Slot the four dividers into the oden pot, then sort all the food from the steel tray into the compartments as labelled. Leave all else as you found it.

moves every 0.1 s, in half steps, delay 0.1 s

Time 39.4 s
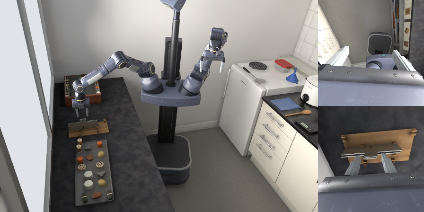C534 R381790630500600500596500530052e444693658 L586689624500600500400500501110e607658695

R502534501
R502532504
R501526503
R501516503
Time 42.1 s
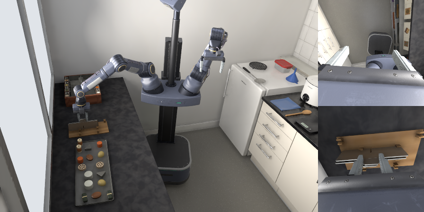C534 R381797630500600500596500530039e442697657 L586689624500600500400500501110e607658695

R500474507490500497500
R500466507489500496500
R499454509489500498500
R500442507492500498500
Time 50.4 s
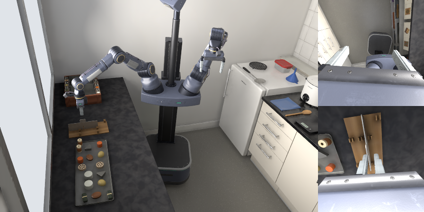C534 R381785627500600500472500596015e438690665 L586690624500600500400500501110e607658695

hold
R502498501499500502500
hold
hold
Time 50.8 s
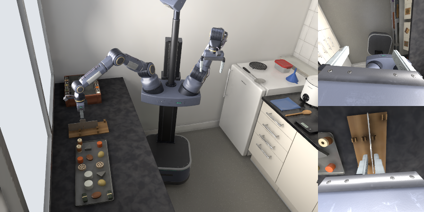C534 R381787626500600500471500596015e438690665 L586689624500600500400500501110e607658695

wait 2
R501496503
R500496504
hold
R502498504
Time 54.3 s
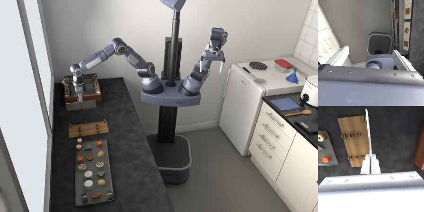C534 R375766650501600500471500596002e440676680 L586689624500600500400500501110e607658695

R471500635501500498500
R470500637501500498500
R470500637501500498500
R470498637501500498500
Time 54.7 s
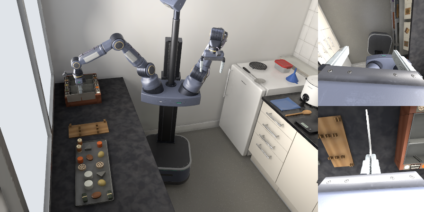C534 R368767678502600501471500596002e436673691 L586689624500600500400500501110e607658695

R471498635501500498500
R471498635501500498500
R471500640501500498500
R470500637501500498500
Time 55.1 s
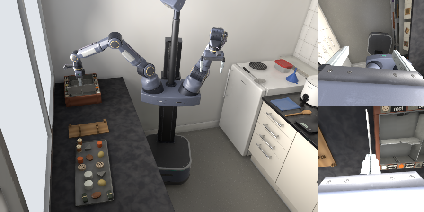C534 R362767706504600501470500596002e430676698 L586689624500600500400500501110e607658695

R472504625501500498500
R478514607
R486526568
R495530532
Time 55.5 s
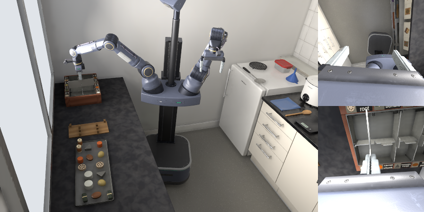C534 R356770727505600501470500596002e422682704 L586689624500600500400500501110e607658695

R499520509
R502506504
hold
hold
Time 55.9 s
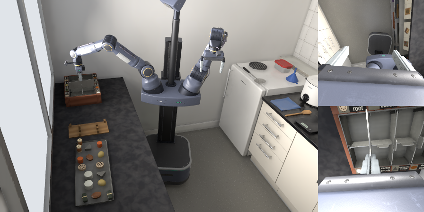C534 R356773728505600502470500596002e421683704 L586689624500600500400500501110e607658695

R502506501
R502516501
R502522501
R502518501
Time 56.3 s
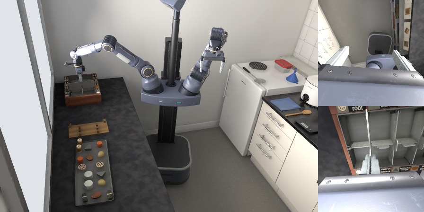C534 R356776728505600502471500596002e420684704 L586689624500600500400500501110e607658695

R499514502
R497510501
R498510499499500502500
R502514501498500503500
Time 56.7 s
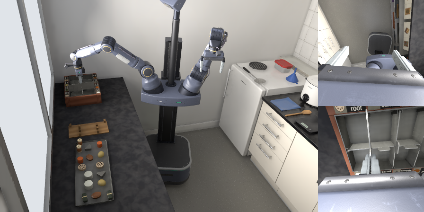C534 R355779728505600502471500596002e419686704 L586689624500600500400500501110e607658695

R505524503499500506500
R505534503498500508500
R506542501499500506500
R503546502
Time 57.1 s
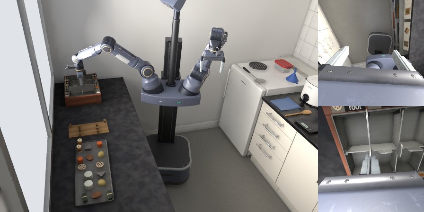C534 R356786728500600500471500596002e418687704 L586689624500600500400500501110e607658695

R503538502
R503530502
R503518502499500502500
R502510504
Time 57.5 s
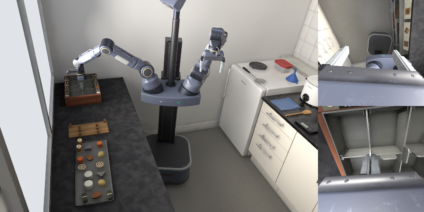C534 R356793728500600500471500596002e416690704 L586689624500600500400500501110e607658695

hold
R502500501
hold
hold
R502498501500500500512
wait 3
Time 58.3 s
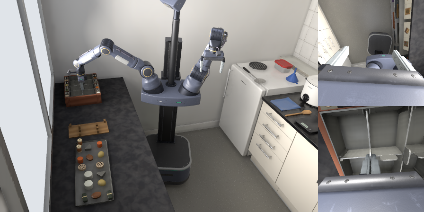C534 R356794728500600500471500596002e416690704 L586689624500600500400500501110e607658695

hold
hold
R502488501
R502468501
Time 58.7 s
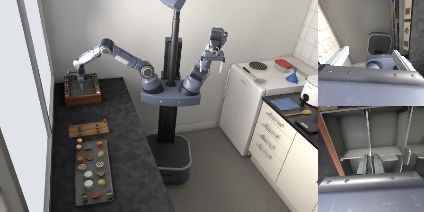C534 R356793728500600500471500596014e416690704 L586689624500600500400500501110e607658695

R504450493e518478489
R508440482
R514450451500500500538
R520468417
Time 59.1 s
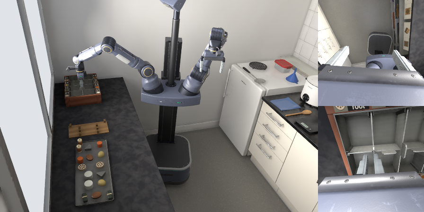C534 R357783724499600500471500596014e421684702 L586689624500600500400500501110e607658695

R528484387
R531492373500502500500
R532498371
R532506368
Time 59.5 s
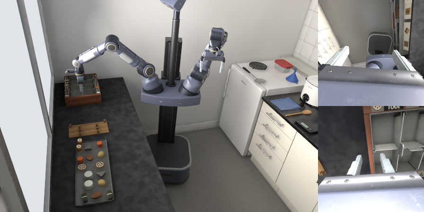C534 R363781699499600500471500596052e429679693 L586689624500600500400500501110e606658695

R532510371
R531514373498502499500
R531516370
R530516375
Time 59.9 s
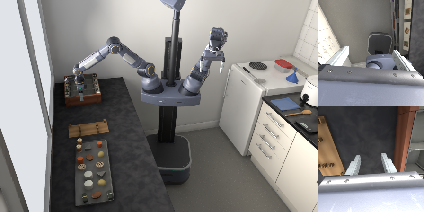C534 R370784672500600500473500596052e433680683 L586689624500600500400500501110e607658695

R531516373500500500500
R531518373
R531520370
R531520370
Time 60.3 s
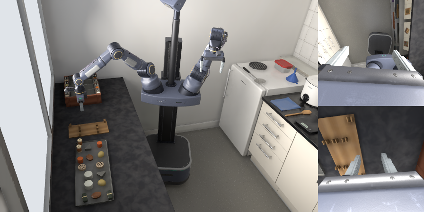C534 R376788645500600501473500596052e436686671 L586689624500600500400500501110e607658695

R531518373498502499500e520550433
R530518375e520556438
R529518376
R528518382499500502500
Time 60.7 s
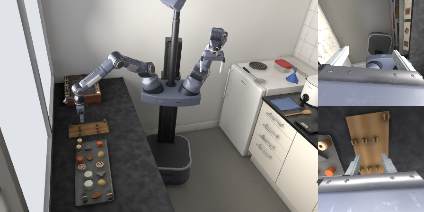C534 R383793618501600500474500596052e439698658 L586690624500600500400500501110e607658695

R525514404
R519510430
R510504462
R504500484
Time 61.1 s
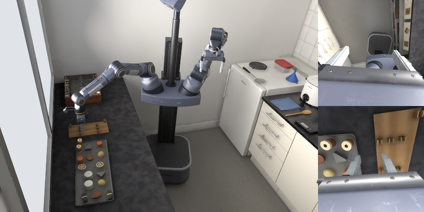C534 R387795603500600500473500596052e441708652 L586689624500600500400500501110e607658695

hold
hold
hold
B505502500
B513504500
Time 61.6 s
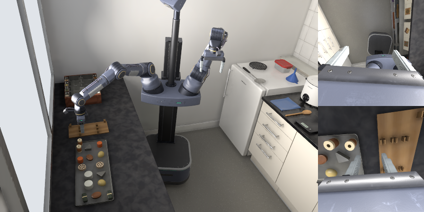C534 R387795602500600500473500596052e441708651 L586689624500600500400500501110e607658695

B523507500
B532510500
B541513500
B548516500
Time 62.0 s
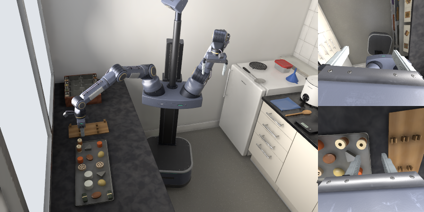C534 R391795589500600500473500596052e445708639 L590689612500600500400500501110e610658682

B555518500
B560519500
B564520500
B566521500
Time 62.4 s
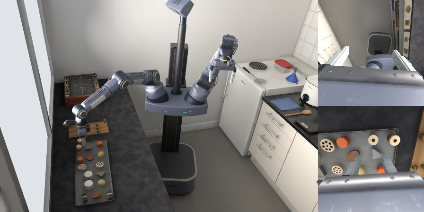C534 R398795564500600500473500596052e452708614 L598690587500600500400500501110e618658657

R502498504500502500500 B568522500
B568522500
B568522500
B565521500
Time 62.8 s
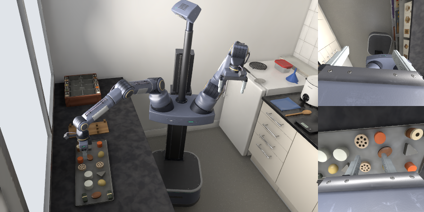C534 R407795536500600500474500597052e461708586 L606689558500600500400500501110e627658629

B561520500
B555518500
R500496504 B549516500
B542514500
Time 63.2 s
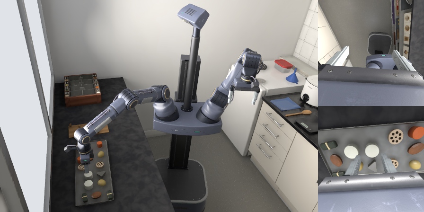C534 R414796513500600500474500597052e468708563 L614690535500600500400500501110e634658606

B534511500
B523507500
B514504500
hold
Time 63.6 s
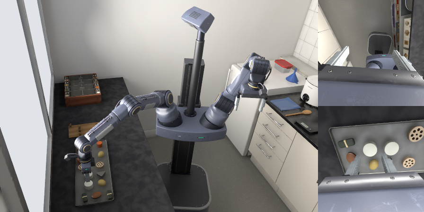C534 R418795502500600500474500597052e472708552 L617689524500600500400500501110e638658596

hold
hold
hold
hold
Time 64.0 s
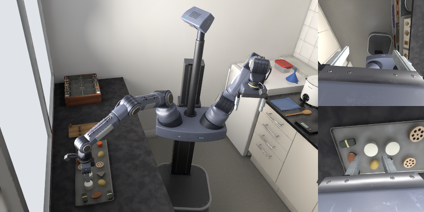C534 R418795502500600500474500597052e472708551 L617689524500600500400500501110e638658595

R502516501
R501536503
R501558503
R502566501
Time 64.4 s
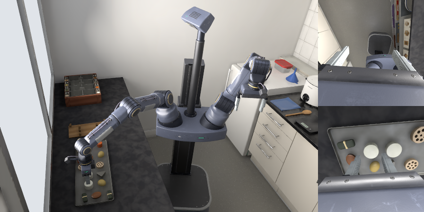C534 R417802502500600500474500597052e471712550 L617689524500600500400500501110e638658595

R502558501
R502540501
R502516501
R502504501
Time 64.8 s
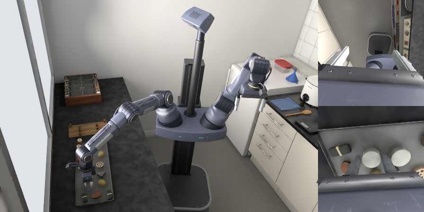C534 R418812502500600500474500597052e470718549 L617689524500600500400500501110e638658595

hold
R501498503500500500497
R501498503500500500496
hold
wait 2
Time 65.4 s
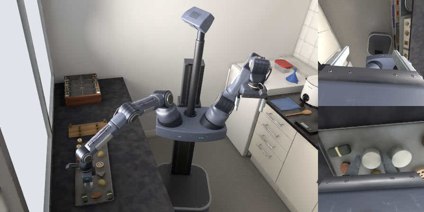C534 R417812502500600500474500597048e469718549 L617689524500600500400500501110e638658595

R502496501500500500497
hold
R503498502500500500497
hold
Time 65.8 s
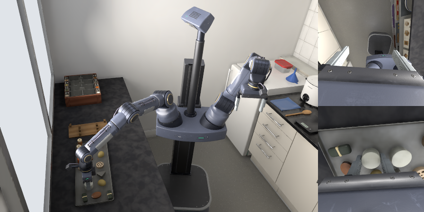C534 R418812502500600500474500597045e469718549 L617689524500600500400500501110e638658595

hold
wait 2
R501474503500500500496
R501450503500500500509
R500428504 L502498504
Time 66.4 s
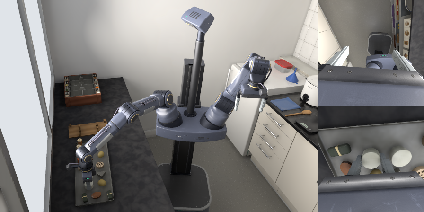C534 R417809502500600500474500597044e470715550 L617689524500600500400500501110e638658595

R501426514
R492438546
R485462583
R478478614
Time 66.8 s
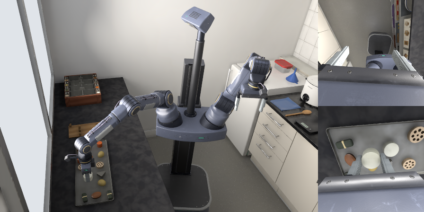C534 R416796508500600500474500597045e471703555 L617689524500600500400500501110e638658595

R475484633
R474486642
R473486644500498500500e486448557
R474486642
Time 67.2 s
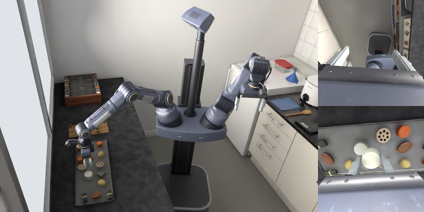C534 R410793534500600500474500597045e467689567 L617689524500600500400500501110e638658595

R473486639
R472486641
R474486637
R473486639
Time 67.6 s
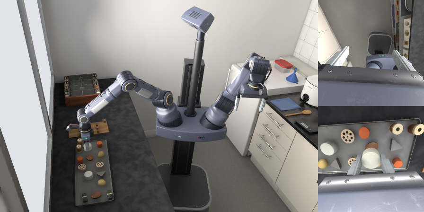C534 R404791563500600500473501596045e463683580 L617689524500600500400500501110e638658595

R473486639
R472484641502498501500
R475486640
R473486639
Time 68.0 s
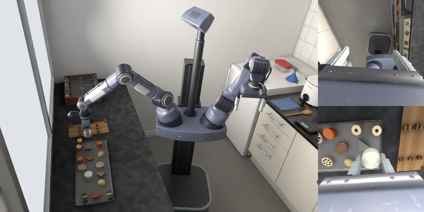C534 R398788591500600500472500596045e458680592 L617689524500600500400500501110e638658595

R474486642
R474486637
R473486639
R473486639
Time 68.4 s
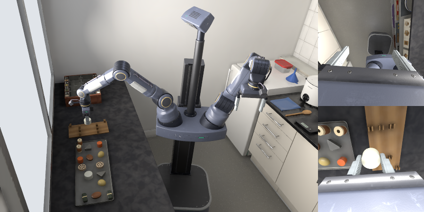C534 R392786620500600500472500596045e452683603 L617689524500600500400500501110e637658594

R475486640
R474486642500498500500
R474486642
R473488639
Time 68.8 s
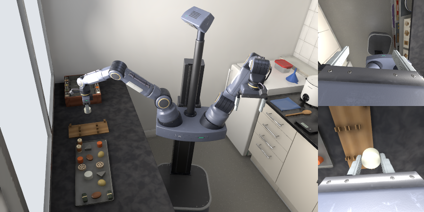C534 R385783649501600500472500596045e445691616 L617689524500600500400500501110e637658594

R473488639
R475488633
R478488623
R483490594
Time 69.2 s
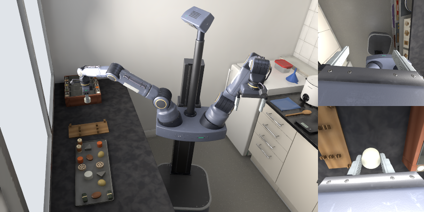C534 R379781677501600500471500596045e440704634 L617689524500600500400500501110e637658594

R489492563
R493496528
hold
hold
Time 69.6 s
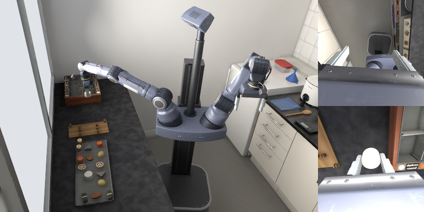C534 R377780688500600500471500596045e439711642 L617689524500600500400500501110e638658595

hold
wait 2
R503498499
hold
R503498499
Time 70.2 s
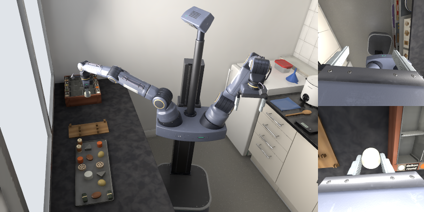C534 R377780688500600500472500596045e439711642 L617689524500600500400500501110e638658595

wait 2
B496499500
B485495500
B470491500
B456486500
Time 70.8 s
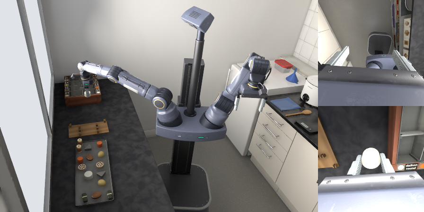C534 R376780690500600501471499596045e438711648 L616690527500600501400500501110e636658600

B449484500
B447484500
B454486500
B466490500
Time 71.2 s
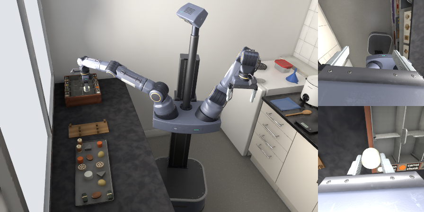C534 R370781713501600500472500596045e432711669 L609689550500600500400500501110e630658621

B482494500
hold
hold
hold
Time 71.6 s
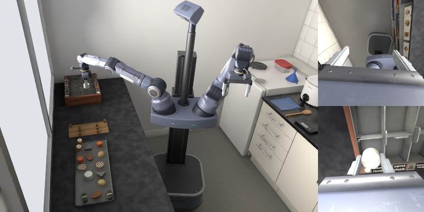C534 R368780719500600500472500596045e430710673 L608689556500600500400500501110e628658626

hold
hold
hold
hold
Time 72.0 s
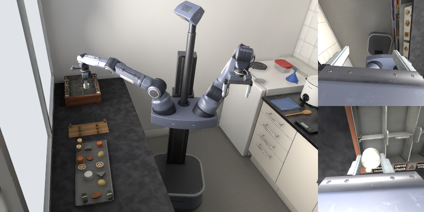C534 R368780719500600500472500596045e430710673 L608689556500600500400500501110e628658626

R502500501
R501514503
R497534505
R498554503
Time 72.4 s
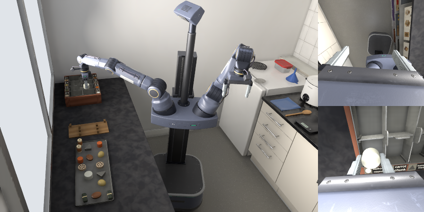C534 R367784720500600500472500596045e430713674 L608689556500600500400500501110e628658626

R499564502
R500564500
R498562499
R496558500
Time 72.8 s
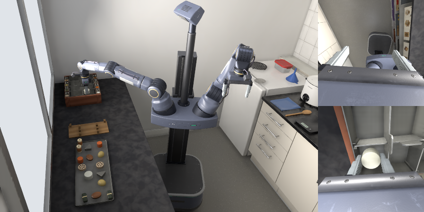C534 R367797720500600500472500596045e428720675 L608689556500600500400500501110e628658626

R497554498
R498542499
R500528500500498500510
R500512500500498500503
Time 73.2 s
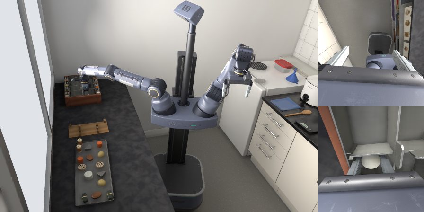C534 R366807719500600500471500596045e427726676 L608689556500600500400500501110e628658626

R502504501500500500500
hold
hold
hold
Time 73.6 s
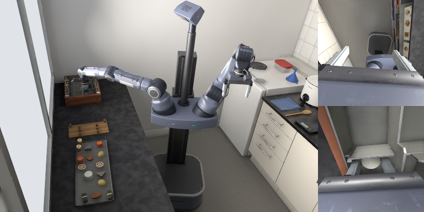C534 R366807719501600500471500596048e427727677 L608689556500600500400500501110e628658626

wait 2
R502476501
R502450501
R503416499
R504400498
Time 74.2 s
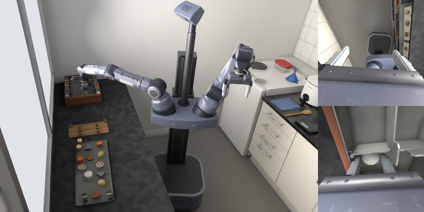C534 R366799720501600500471500596048e428722676 L608689556500600500400500501110e628658626

R505400487
R512422470500502500496
R523452432500506500500
R531474398500508500500
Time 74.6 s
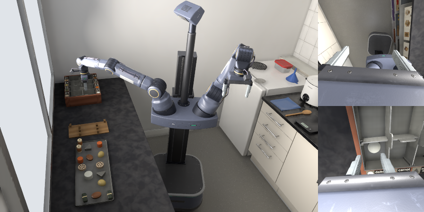C534 R368782713500600500473500596048e430706668 L608689556500600500400500501110e628658626

R539490375500508500500e523414396
R543500368500510500500
R544508366500510500500
R544510366498510499500
